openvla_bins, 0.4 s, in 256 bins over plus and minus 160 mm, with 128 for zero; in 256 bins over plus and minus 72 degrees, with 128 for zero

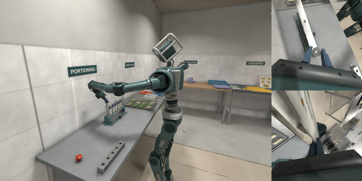R 381 -14 1601, 12 84 -53, 80 -39 -45, 2. L -274 99 1205, 45 71 53, 60 20 -77, 29. Base. Camera 638, 1 -97 -25

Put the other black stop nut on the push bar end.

128 128 128 128 128 128 1 128 128 128 128 128 128 103 128 128 128
